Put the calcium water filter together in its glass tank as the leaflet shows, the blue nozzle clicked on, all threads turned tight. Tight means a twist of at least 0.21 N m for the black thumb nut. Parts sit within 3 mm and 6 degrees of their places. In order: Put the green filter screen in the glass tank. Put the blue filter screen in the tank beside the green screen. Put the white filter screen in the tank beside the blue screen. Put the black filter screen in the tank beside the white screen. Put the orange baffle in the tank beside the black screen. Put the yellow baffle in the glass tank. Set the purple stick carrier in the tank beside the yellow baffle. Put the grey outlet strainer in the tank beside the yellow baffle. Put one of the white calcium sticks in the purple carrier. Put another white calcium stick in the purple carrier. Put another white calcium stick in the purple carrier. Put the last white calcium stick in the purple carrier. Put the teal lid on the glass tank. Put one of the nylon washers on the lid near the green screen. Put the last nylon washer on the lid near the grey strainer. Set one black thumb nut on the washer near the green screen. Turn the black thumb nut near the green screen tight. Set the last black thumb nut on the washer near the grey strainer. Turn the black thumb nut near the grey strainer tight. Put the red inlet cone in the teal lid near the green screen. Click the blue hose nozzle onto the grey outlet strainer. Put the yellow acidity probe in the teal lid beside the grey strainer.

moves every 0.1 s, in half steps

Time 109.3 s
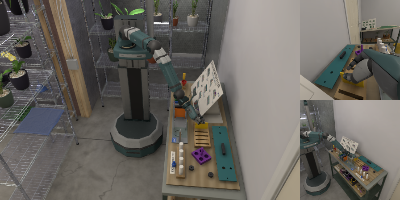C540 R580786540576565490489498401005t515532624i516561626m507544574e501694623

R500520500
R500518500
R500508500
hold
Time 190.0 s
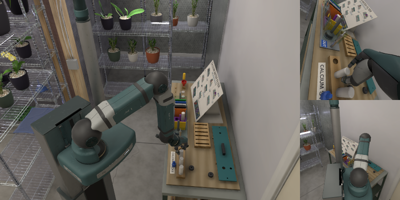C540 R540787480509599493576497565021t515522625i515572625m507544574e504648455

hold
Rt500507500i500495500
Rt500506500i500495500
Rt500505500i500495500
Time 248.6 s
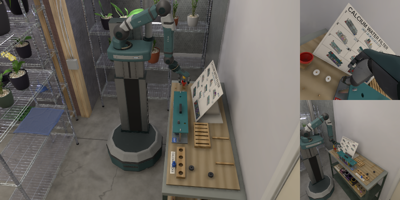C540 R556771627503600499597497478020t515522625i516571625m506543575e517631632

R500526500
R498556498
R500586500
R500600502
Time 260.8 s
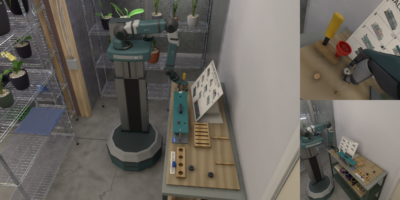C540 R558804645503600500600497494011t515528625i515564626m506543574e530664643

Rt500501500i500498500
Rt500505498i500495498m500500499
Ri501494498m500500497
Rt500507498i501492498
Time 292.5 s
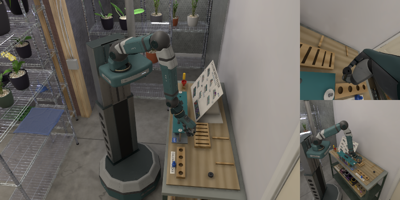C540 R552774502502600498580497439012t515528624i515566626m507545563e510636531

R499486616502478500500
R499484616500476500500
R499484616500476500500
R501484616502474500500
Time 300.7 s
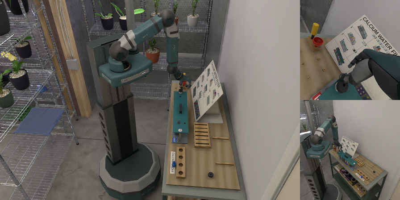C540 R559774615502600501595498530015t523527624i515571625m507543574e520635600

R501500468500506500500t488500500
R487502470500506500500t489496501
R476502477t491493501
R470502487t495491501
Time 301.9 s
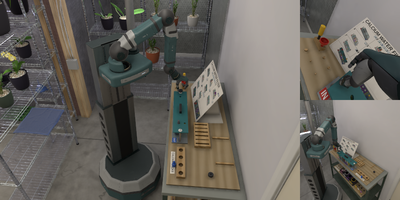C540 R553775617502600501594498534029t517513625i515571625m507543574e520635601

R530500501500502500500t502510499
R530500489500506500500t499512499
R524500479500506500500t494512499
R515500472500506498500t491509499
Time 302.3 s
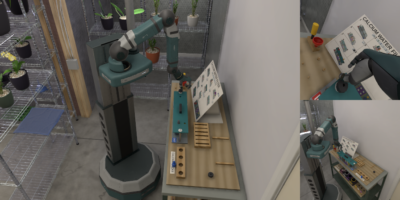C540 R558774616502600501595498530017t526525624i515571625m507543574e521635600

R501502468500506500500t489503500
R487502472500506500500t489498500
R476502477t491494501
R470502487t493492501
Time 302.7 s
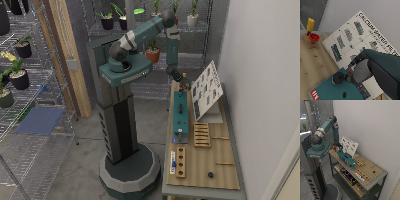C540 R557774610502600501596497526010t513532623i515571625m507543574e521635596

R466502497500498500500t497490501
R462500509500494500500t500489501
R462500515500494500500t503490501
R474500511500496500500t506493501
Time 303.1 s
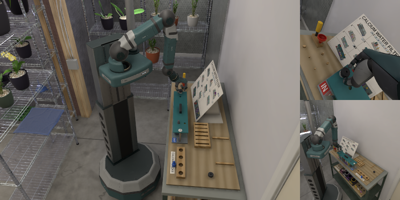C540 R549775612503600501595497530022t510520624i515571625m507543574e521635598

Rt505498501
Rt504502500
hold
Rt501503500
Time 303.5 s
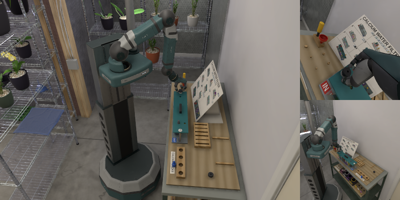C540 R549775612503600501595497530022t514520624i515571625m507543574e520635599

hold
R500500498
hold
hold
hold
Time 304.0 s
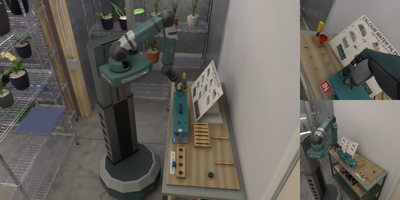C540 R549775612503600501595497530020t515522624i515571625m507543574e521635599

R508500514500496500500
R517500528500494500500
R523500531500494500500
R526498523t501504500
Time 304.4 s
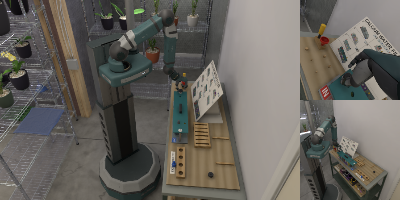C540 R552775616502600500594498533027t515515625i515571625m507543574e520635601

R530498513
R534500503500502500500t499511499
R532500491500504500500t496513498
R526500481500506498500t491514498
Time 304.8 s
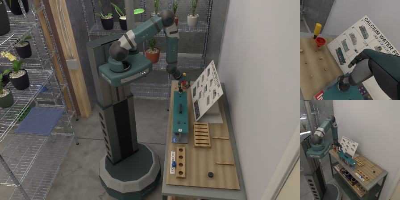C540 R556775617501600501595499532025t525517625i515571625m507543574e520635600

R517498472500506498500t488512498
R503500468500506500500
R487500472500504500500t489499499
R478500480t493496500
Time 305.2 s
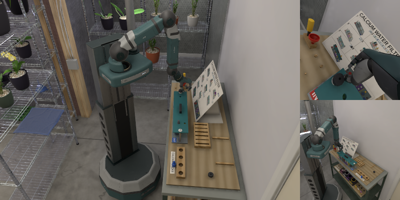C540 R558775611502600501596498527011t513531623i515571625m507543574e521635597

R474500489t496495501
R472500499t499494501
R466500507500496500500t504494501
R462500515500494500500t506495501
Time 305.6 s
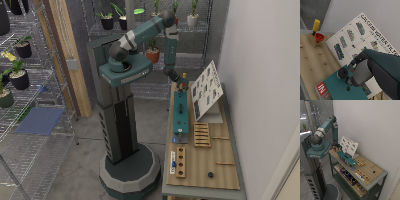C540 R552775610502600501596497528016t507526623i515571625m507543574e521635597

R455502523502494500500t509495502
R457502525504498502500
R480502502506506502500t502500500
R505500474506516502500t500501500
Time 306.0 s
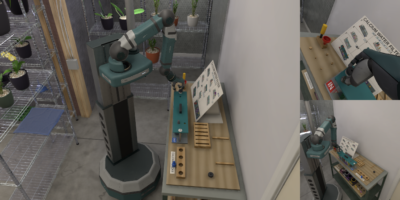C540 R545775614502600503596497529023t516521625i515575625m507543574e520635601

R509500456506522502500i500496500
R505500452506522502500i500494500
R523500470506518502500i500493500
R546500497506512500500i501494500
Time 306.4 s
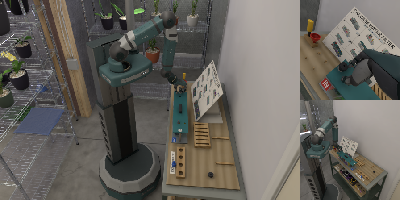C540 R549775607501600509599498514020t516522625i515570626m507543574e522635595

R534500519506506500500i500499500
R503500532506500500500i500501500
R495500540506498500500
R497500542506498500500
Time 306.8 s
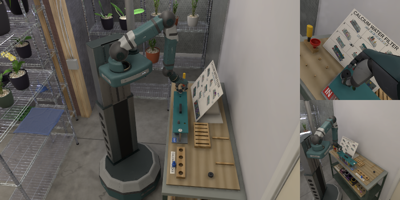C540 R551775614501599513599498514024t512518625i515571626m507543574e521636598

R477500528504498500500t504505500i500501500
R456500505502498500500t504507499
R466500479502504500500t501503500
R493500464500510500500t500500499
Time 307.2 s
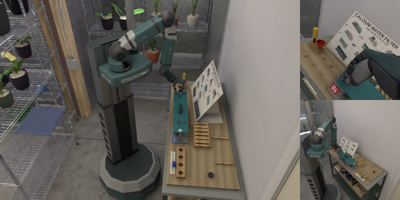C540 R546775614501599515599497513020t516523624i516574626m507543574e521636600

R501502454500512500500t499499500
R501502452500512502500i499495499
R521500468500508502500i499494499
R544498495500504500500
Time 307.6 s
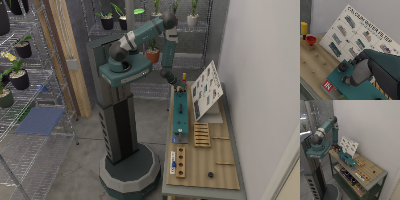C540 R549775607501599514600498506020t515522624i515571625m507543574e523636595

R534500519500496500500i500499500
R507500534500492500500
R497498544500488498500i501501500
R497498544500488498500
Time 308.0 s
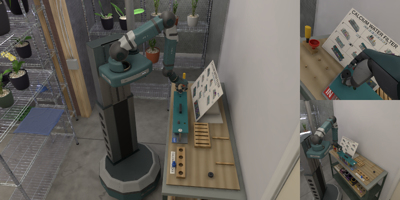C540 R551775612501599514599498511023t512518625i515571625m507543574e522636598

R479500528500492500500t504505500
R458500505500496500500t504506500
R466500481500502500500t501503500
R491500464500508500500t500500499
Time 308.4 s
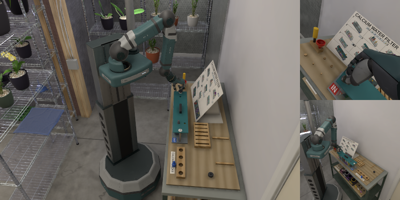C540 R546775614501599514599497513020t516523625i516574626m507543574e521636600

R501502454500512500500t499499500i499499500
R501502452500512500500i499495500
R521500470500510500500
R544498495
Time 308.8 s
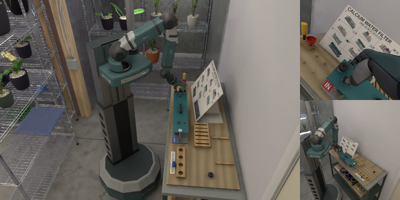C540 R549775607502599515600497506020t515522625i515571626m507543574e523637595

R534500519500498500500
R507500534500492500500i500500499
R497500542500488500500i500501500
R499498544500488500500t504502500i500501500
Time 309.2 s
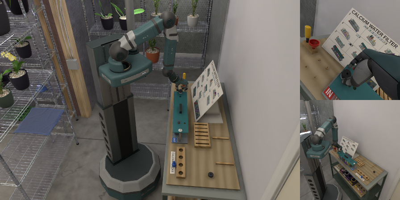C540 R551775613501599514599498512024t512518625i515571625m507543574e522636598

R477498530500492500500t505505499
R456500507500496500500t504506499
R466500479500502500500
R493500464500508500500t499500500
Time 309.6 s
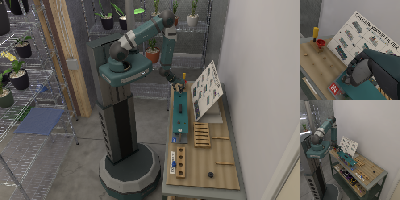C540 R546775614501599514599497514020t516523624i515573626m507543574e521636600

R501500454500512500500
R501502454500512500500i499495499
R521500470500510500500i499494499
R544500493i500495499
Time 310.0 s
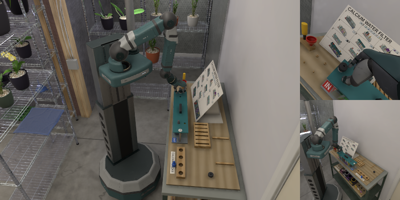C540 R549775607502599515600497506019t515523624i515571625m507543574e523637595

R534500519500498500500i500499500
R507500534500492500500
R497498544500488500500i500501500
R499498544500488500500t503502500
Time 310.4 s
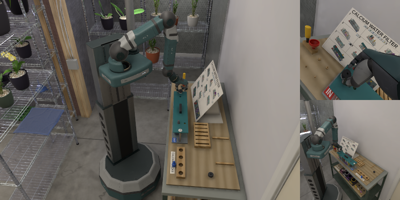C540 R551775614500599514599498512024t512518624i515571625m507543574e522636598

R479500530500492500500t505504500
R456500505500496500500t504506500
R464500479500502500500t502503500
R491498464500508498500t500501500
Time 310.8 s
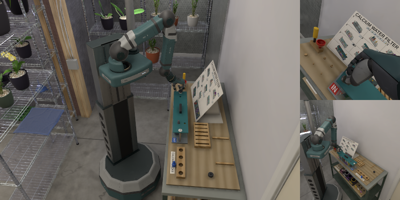C540 R546775614500599514599498514020t516523624i515573625m507543574e521636600

R501500454500512500500t499499500
R501502452500514502500i500495500
R523500468i500493500
R544500493500504500500
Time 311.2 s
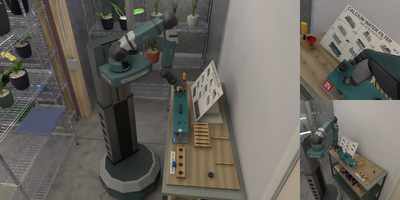C540 R548775607501599514600498506020t515522624i515572626m507543574e523636595

R534500519500498500500i500499500
R507500534500492500500
R497498544500488498500i500501500
R497498544500488498500
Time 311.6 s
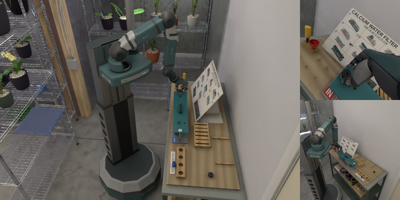C540 R551775614501599514599498512024t512518625i515571626m507543574e522636598

R477500530500492500500t504505500
R458500507500496500500t504506500
R466500479500502500500t502503500
R491500466500508500500t500501500
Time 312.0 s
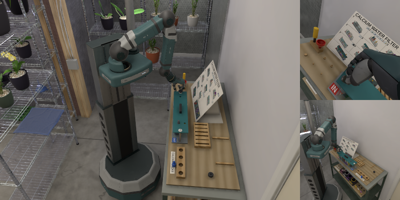C540 R546775614501599514599497514019t516523625i516572626m507543574e521636600

R505500472500508500500t499499500
hold
R498500494i499494499
hold
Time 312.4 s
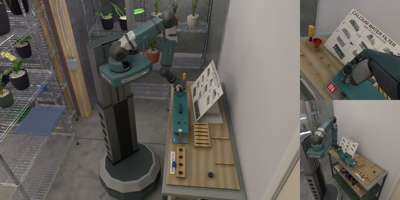C540 R547775611501599514599497511022t515522625i515575626m507543574e522636598

R496500494i500493499
R494500478500506502500i500492498
R497500464500510500500i500492498
R521500472500508500500i500491498
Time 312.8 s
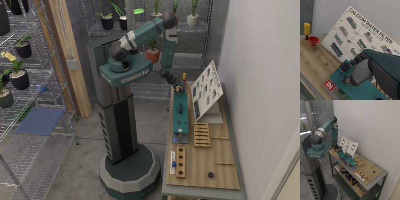C540 R546775607502599514600497507019t515522625i515570625m507543574e522636596

R544500493
R534500519500498500500i500501501
R507500536500492500500i500504501
R495498546500488500500
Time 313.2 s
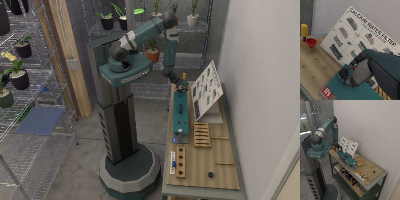C540 R551776611501599514600498510022t512519625i515570625m507543574e522636596

R497498544500488500500
R479500528500492500500t505505499
R456500505500496500500t503506499
R466500479500502498500t501502499
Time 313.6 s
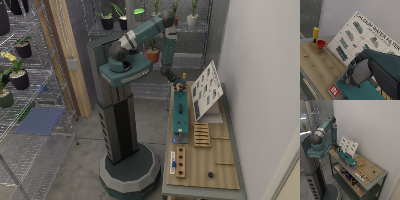C540 R546775615500599514599498515019t516523624i515571625m507543574e521636601

R491500462500510498500
R501502454500514500500t499499500
R501500450500514502500
R521498468i500493500
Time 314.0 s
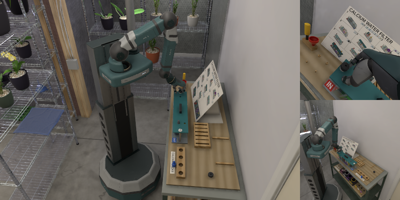C540 R546775607501599515600498507020t515523624i515573625m507543574e522637596

R544498493i500496500
R536500519500498500500i500499500
R509500534500492500500
R497500544500488500500i500501500
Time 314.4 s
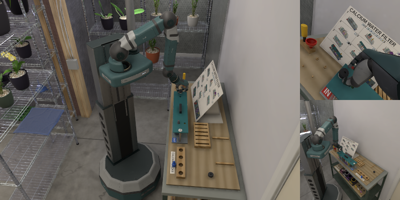C540 R552775610501599514600498509021t512520624i515571625m507543574e522636596

R499498542500490498500t504502501
R494500514500498498500t507505501
R482502480500504500500t505507500
R483502474500506500500
